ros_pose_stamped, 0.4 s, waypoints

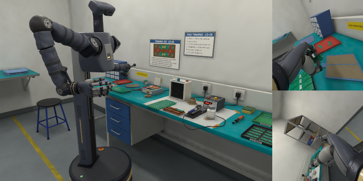R 278 -478 360, 79 59 15, 60 -80 -2, 96, tips 15 -12 123, 21 106 124, 4 106 125, -13 107 122, -28 104 102. L 31 722 116, 1 40 -91, 71 -65 -28, 9, tips 18 -29 107, 18 -64 108, 7 -44 66, -10 -41 59, -22 -40 54. Base. Camera 632 -1345 579, -22 94 -28, 97 23 -1
right_pose: {position: {x: 0.2778, y: -0.4785, z: 0.3602}, orientation: {x: -0.622, y: -0.198, z: -0.717, w: 0.245}}
right_gripper: {position: 0.0960}
right_thumb: {thumb_x: 0.0149, thumb_y: -0.0120, thumb_z: 0.1231}
right_index: {index_x: 0.0211, index_y: 0.1056, index_z: 0.1242}
right_middle: {middle_x: 0.0039, middle_y: 0.1063, middle_z: 0.1253}
right_ring: {ring_x: -0.0125, ring_y: 0.1067, ring_z: 0.1216}
right_little: {little_x: -0.0281, little_y: 0.1044, little_z: 0.1022}
left_pose: {position: {x: 0.0312, y: 0.7224, z: 0.1158}, orientation: {x: -0.904, y: -0.375, z: -0.083, w: 0.189}}
left_gripper: {position: 0.0095}
left_thumb: {thumb_x: 0.0176, thumb_y: -0.0293, thumb_z: 0.1066}
left_index: {index_x: 0.0181, index_y: -0.0636, index_z: 0.1083}
left_middle: {middle_x: 0.0065, middle_y: -0.0438, middle_z: 0.0665}
left_ring: {ring_x: -0.0102, ring_y: -0.0410, ring_z: 0.0595}
left_little: {little_x: -0.0217, little_y: -0.0402, little_z: 0.0543}
base: {forward: 0.0000, left: 0.0000, turn_left: 0.000}

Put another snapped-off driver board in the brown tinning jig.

right_pose: {position: {x: 0.2780, y: -0.4783, z: 0.3601}, orientation: {x: -0.622, y: -0.198, z: -0.717, w: 0.245}}
left_pose: {position: {x: 0.1532, y: 0.6529, z: 0.1495}, orientation: {x: -0.904, y: -0.272, z: -0.167, w: 0.284}}
left_gripper: {position: 0.0000}
left_thumb: {thumb_x: 0.0182, thumb_y: -0.0322, thumb_z: 0.1050}
left_index: {index_x: 0.0185, index_y: -0.0602, index_z: 0.1063}
left_middle: {middle_x: 0.0065, middle_y: -0.0438, middle_z: 0.0664}
left_ring: {ring_x: -0.0104, ring_y: -0.0413, ring_z: 0.0594}
left_little: {little_x: -0.0213, little_y: -0.0402, little_z: 0.0541}
